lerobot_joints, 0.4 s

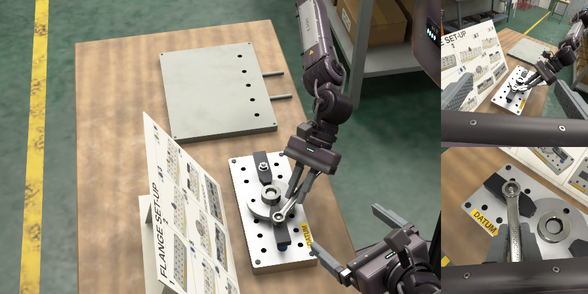R joints 35 50 -83 120 -6 -48 -114, 421 -32 67, 57 37 -73, 54 -84 0, 16. L joints 44 75 -37 89 -66 58 -140, 492 272 340, 11 -95 -28, -98 -15 13, 110. Torso joints 844. Base. Camera 901 826 1208, -24 -66 -71, -93 38 -4
{"right_j1.pos": 35.1, "right_j2.pos": 49.8, "right_j3.pos": -83.0, "right_j4.pos": 120.2, "right_j5.pos": -5.6, "right_j6.pos": -48.5, "right_j7.pos": -114.0, "right_grip.pos": 15, "left_j1.pos": 43.9, "left_j2.pos": 74.7, "left_j3.pos": -37.1, "left_j4.pos": 89.4, "left_j5.pos": -66.0, "left_j6.pos": 58.0, "left_j7.pos": -140.1, "left_grip.pos": 100, "t1.pos": 843.9, "forward.pos": 0.0, "left.pos": 0.0, "turn_left.pos": 0.0}

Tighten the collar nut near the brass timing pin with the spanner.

{"right_j1.pos": 34.1, "right_j2.pos": 46.8, "right_j3.pos": -85.4, "right_j4.pos": 119.7, "right_j5.pos": 2.1, "right_j6.pos": -54.2, "right_j7.pos": -115.9, "right_grip.pos": 0, "left_j1.pos": 43.9, "left_j2.pos": 74.7, "left_j3.pos": -37.1, "left_j4.pos": 89.4, "left_j5.pos": -66.0, "left_j6.pos": 58.0, "left_j7.pos": -140.1, "left_grip.pos": 100, "t1.pos": 843.9, "forward.pos": -0.1, "left.pos": 0.2, "turn_left.pos": 0.0}
